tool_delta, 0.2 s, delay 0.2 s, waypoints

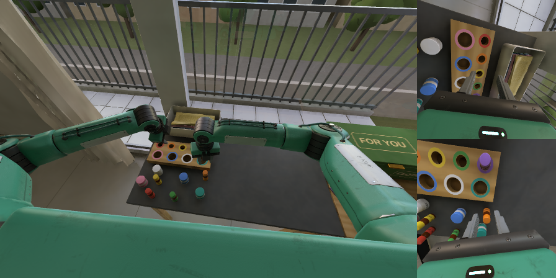R -14 603 343, 0 100 0, 99 0 15, 37. L -201 568 457, 6 93 36, 12 -37 92, 50. Base. Head 5 52. Camera 721, 0 79 61, 100 0 0

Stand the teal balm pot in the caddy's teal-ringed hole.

R492497501500500498500 L500500500501500500500 B500500500 E503500
